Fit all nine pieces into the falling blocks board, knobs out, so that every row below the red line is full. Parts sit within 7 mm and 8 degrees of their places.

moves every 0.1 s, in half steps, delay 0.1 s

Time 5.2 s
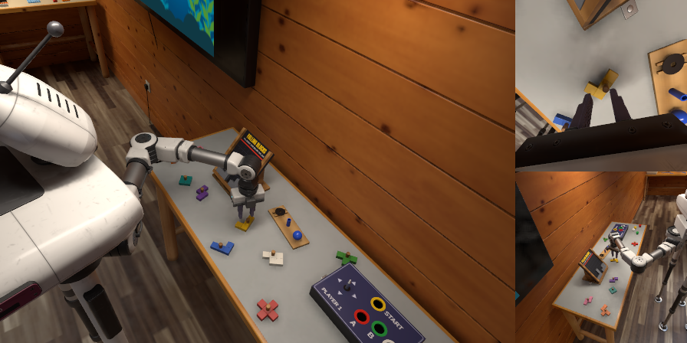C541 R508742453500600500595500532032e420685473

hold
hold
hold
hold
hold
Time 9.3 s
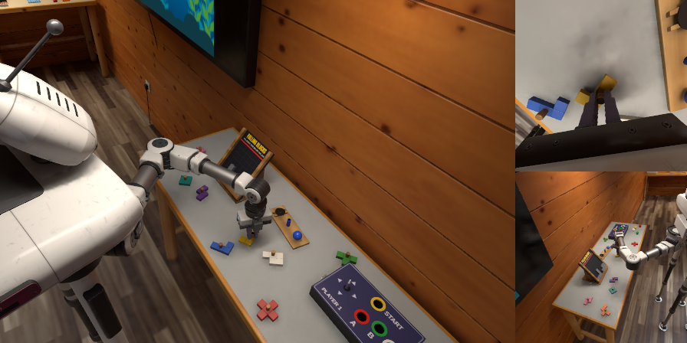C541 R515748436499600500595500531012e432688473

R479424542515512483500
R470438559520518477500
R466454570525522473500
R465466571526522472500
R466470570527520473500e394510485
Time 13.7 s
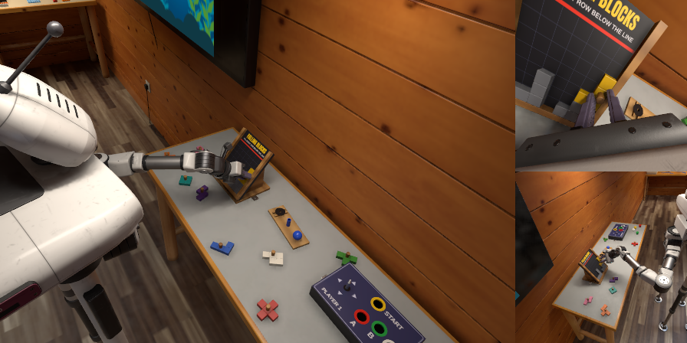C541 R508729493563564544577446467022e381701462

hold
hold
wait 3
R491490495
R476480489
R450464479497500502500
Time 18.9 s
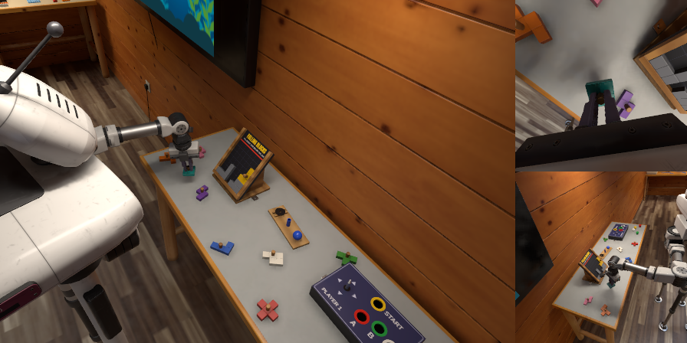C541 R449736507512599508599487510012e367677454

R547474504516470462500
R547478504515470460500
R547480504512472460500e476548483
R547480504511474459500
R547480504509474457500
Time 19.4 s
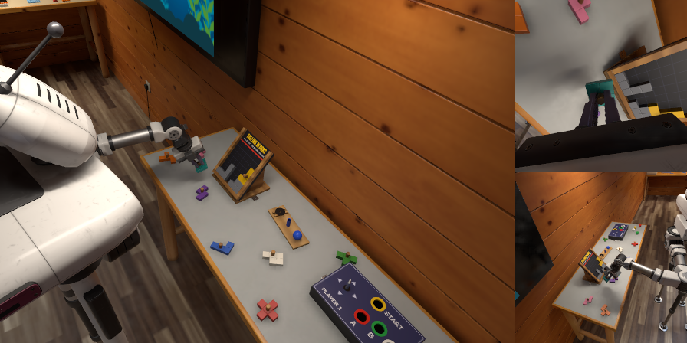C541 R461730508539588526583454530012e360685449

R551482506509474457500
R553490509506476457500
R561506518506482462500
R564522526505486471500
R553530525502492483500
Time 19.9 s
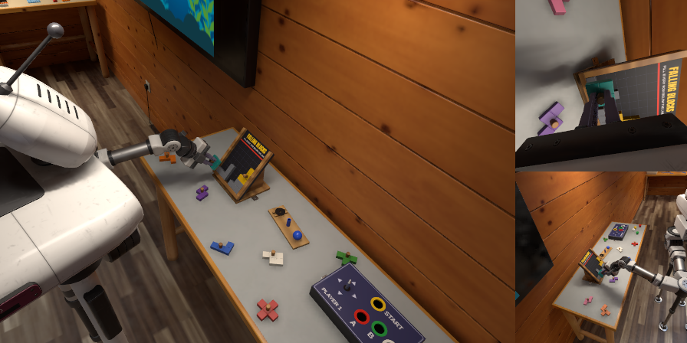C541 R475728511560569541555427541012e359700446

R533526520
R514516512
R507506505
hold
hold
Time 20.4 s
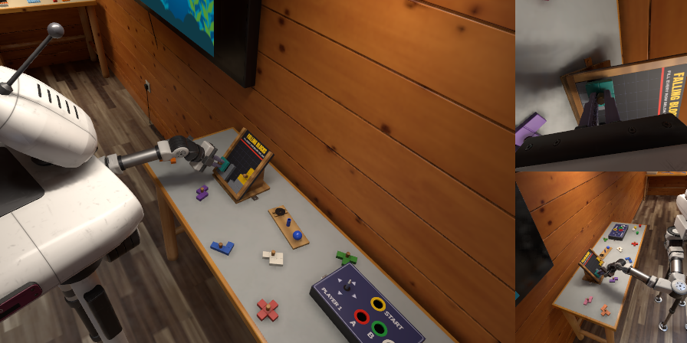C541 R481733515562565543550425542012e364706449

R500500500
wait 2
R502500503
R504500505500500497500
R504502505
R504504505
R505504503
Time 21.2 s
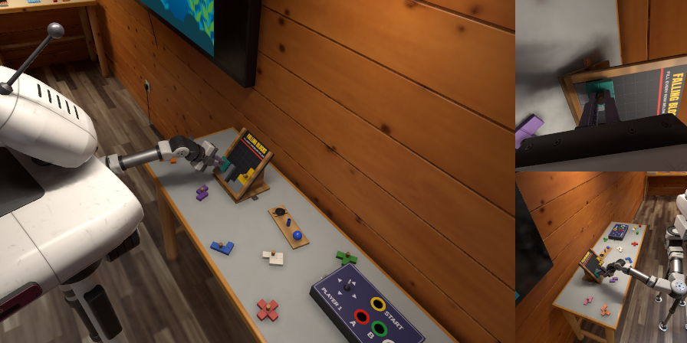C541 R482733515563565543550424542012e365706450

R508506504
R508510504
R509512505
R507510505
R505508503
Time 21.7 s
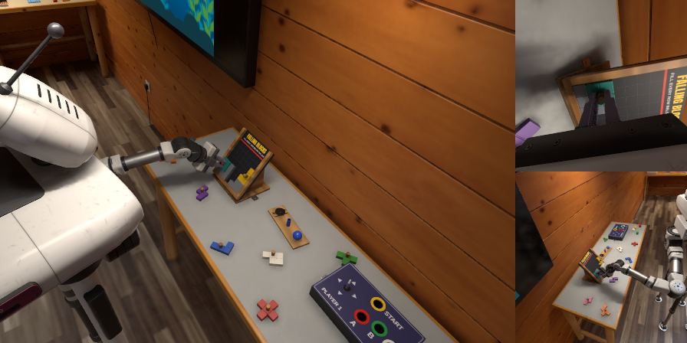C541 R484735517563565543550424542012e366707451

hold
hold
hold
R500500500500500500510
R500500500500500500508
hold
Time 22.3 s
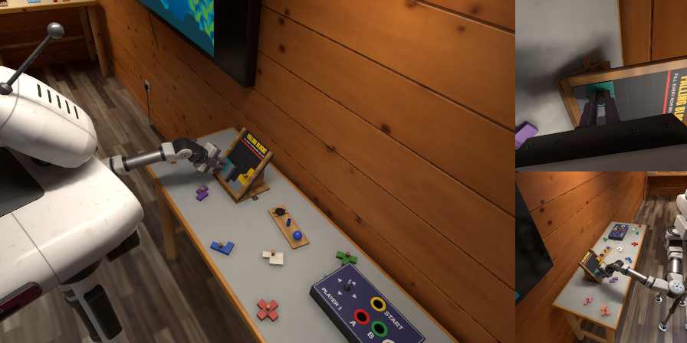C541 R484736517563565543550424542012e367708451

hold
hold
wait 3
R491492495
R480480488
R459464484499502506500
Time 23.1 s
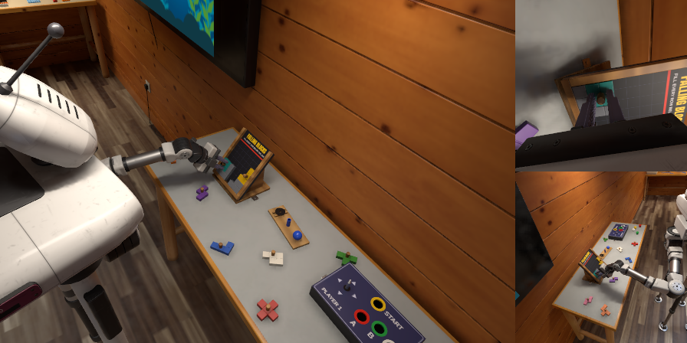C541 R484736517563565543550424542020e367708451

R443456486499504511512
R437470517496504524500
R445492546495506535500
R457508568492508542500
R459514574491510540500
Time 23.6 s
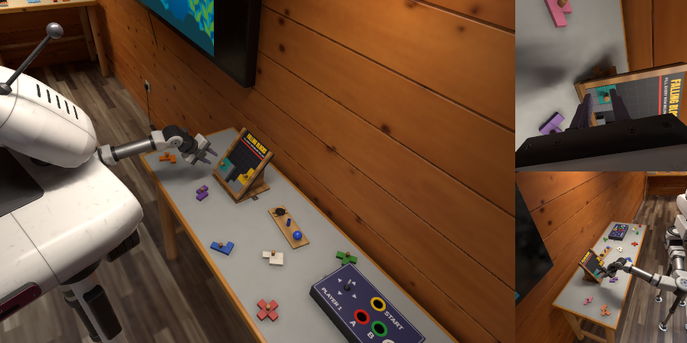C541 R471729519554574540561433542032e362695450

R459514574491510540500
R459516574491510540500
R460514572491510540500
R459514574488510540500
R459512574488510540500
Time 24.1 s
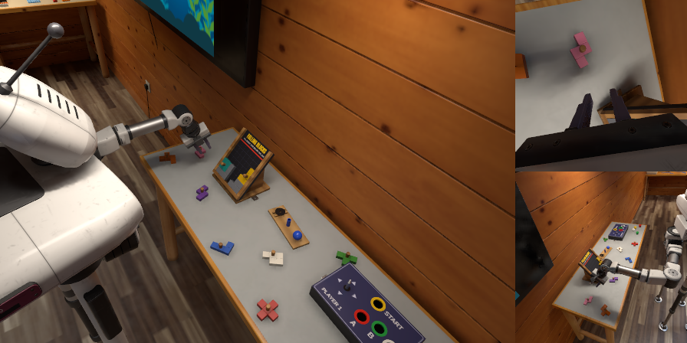C541 R461732537528591529584462539032e376682460

R459512574488510540500
R461522569489510537500
R464530561489510531500
R475536540492506522500
R488534520497502512500
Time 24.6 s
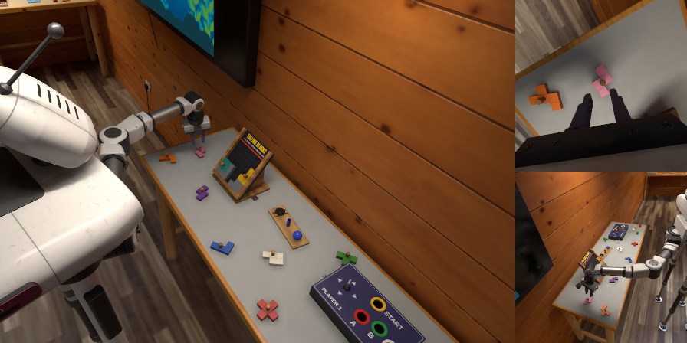C541 R451737555500598517594495533032e399678470

R495524507
R498512501
hold
hold
hold
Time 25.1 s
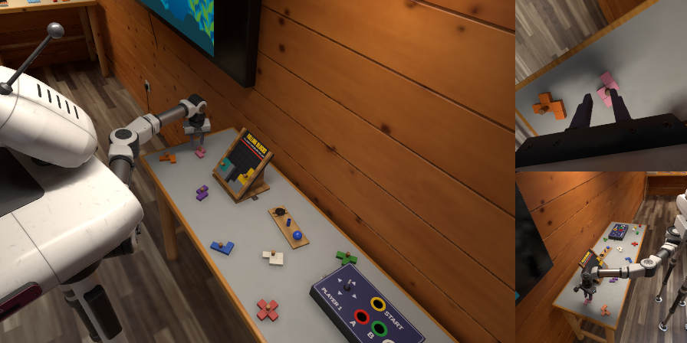C541 R449742557494599516595500532032e404680471

R510508503
R520516502
R520530502
R511538501
R504540502
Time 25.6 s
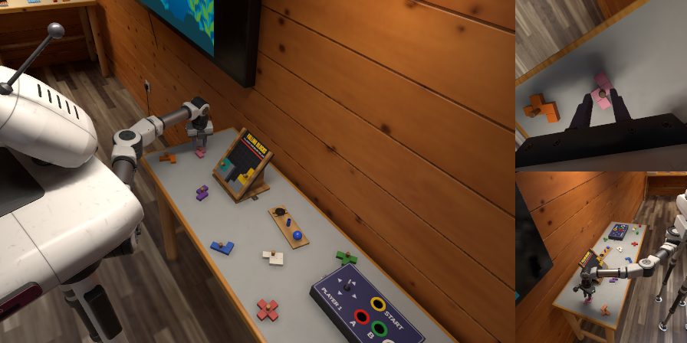C541 R452746557494599516595500532032e406682472

R503532500
R500518500
hold
hold
R500502500500500500468
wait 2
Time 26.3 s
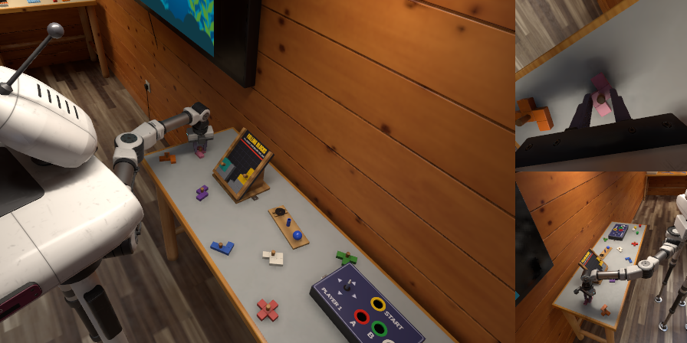C541 R452751557494598516595500532032e407685472

hold
hold
hold
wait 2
R500486500
R502468499502500499500
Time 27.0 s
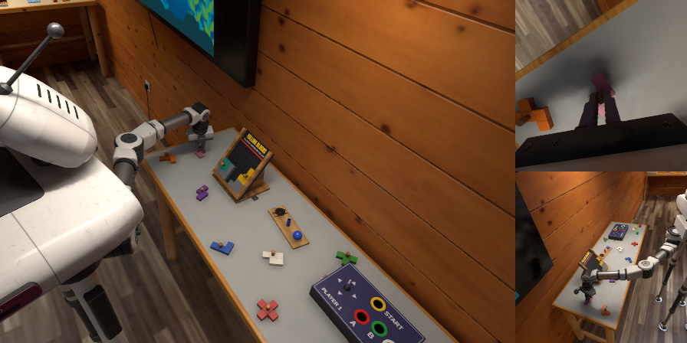C541 R452751557494598516595500532012e407685472

R506438488503492495500
R510420471504482489500
R519426444507464479500e428470480
R529448418508450468500
R536468400507440461500
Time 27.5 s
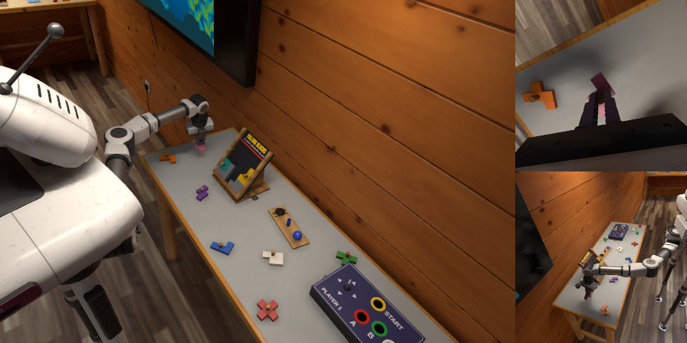C541 R455737552499598519590492543012e399678470

R536474395505438455500
R538478393502438455500
R538478396498438453500
R541478397496440452500
R539478395493442449500
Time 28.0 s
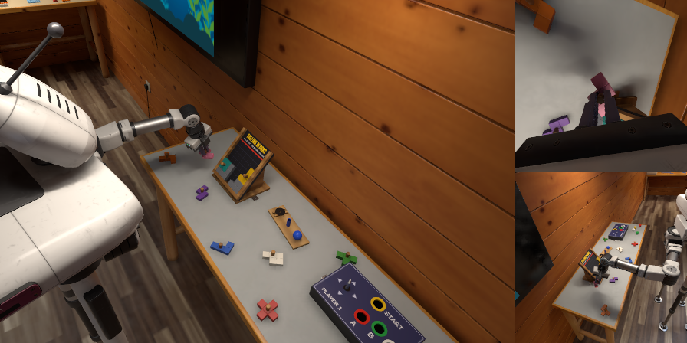C541 R464730526522593530548464580012e375679460

R539478395490442449500
R539480398487444449500
R552492408486446447500
R566510425486452450500e499578496
R572534466487466464500e526574517
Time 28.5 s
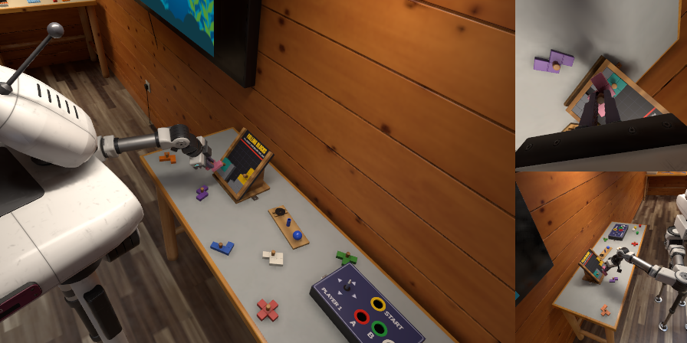C541 R474725501543581539487463592012e363687451

R570548501491482479500e545560528
R553546519
R536532517
R516516510
R505506506
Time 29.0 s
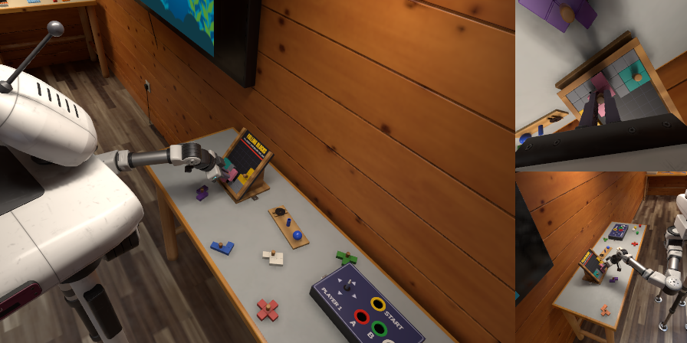C541 R489734498551576541467473590012e371700456

R501502502
hold
hold
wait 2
R501500502502498499500
R504502502
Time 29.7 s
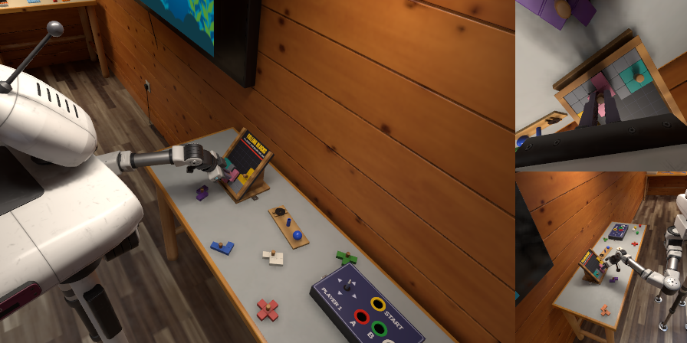C541 R490735499551576541467473590012e372700456

R506504501502498499500
R505504503
R505506503
R507506505
R507508505
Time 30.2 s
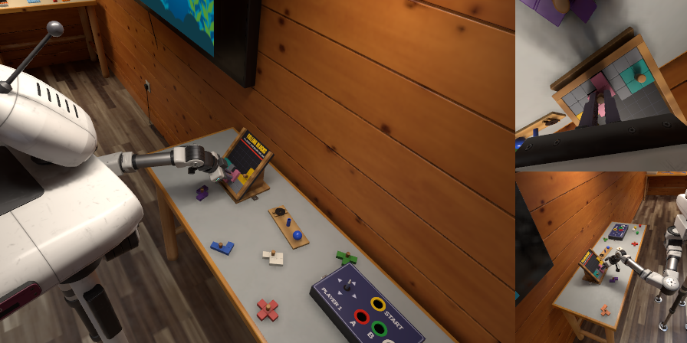C541 R491736500550575542465473590012e373701457

R509510505
R508510504
R507508502
hold
hold
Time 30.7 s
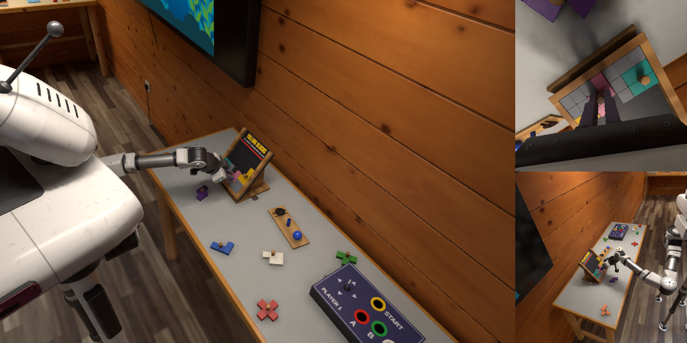C541 R493738501550575543465472590012e375702458

R502502499
hold
hold
R502502499500500500510
R502502499500500500508
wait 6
R489492496
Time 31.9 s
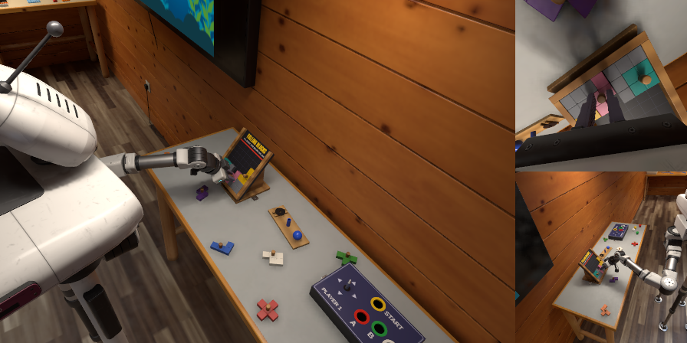C541 R493738501551575543465472590020e375703458

R479480486
R464462467500502503500
R461452444499504506512
R481464418499506511500
R511486397497510515500
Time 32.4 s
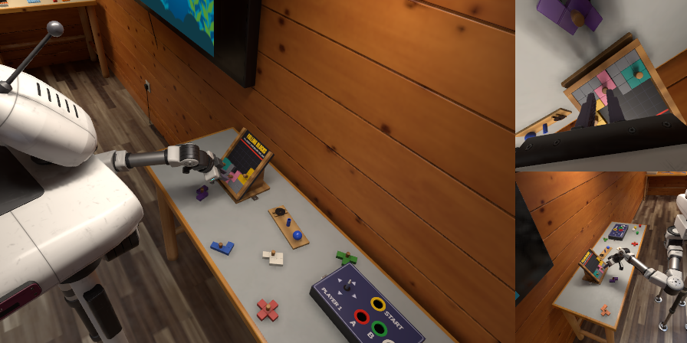C541 R486730493549576542467472590021e369698455

R534502389495514519500
R539508388493514521500
R541508388493514521500
R539508388495514519500
R540508389495514519500
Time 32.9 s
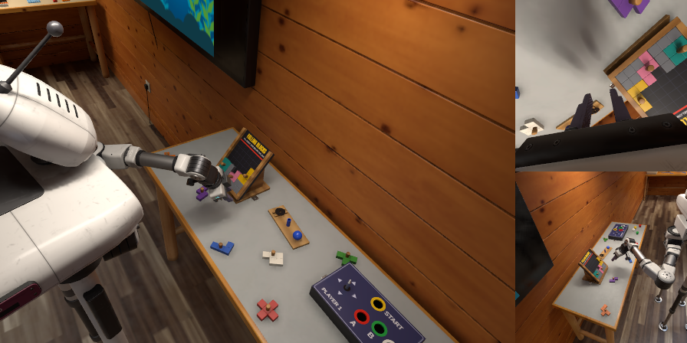C541 R494731465540585533482471594032e380690462

R540508389493514521500
R541508388492516519500
R541508388492516519500
R539506388494516518500
R539506388492516516500
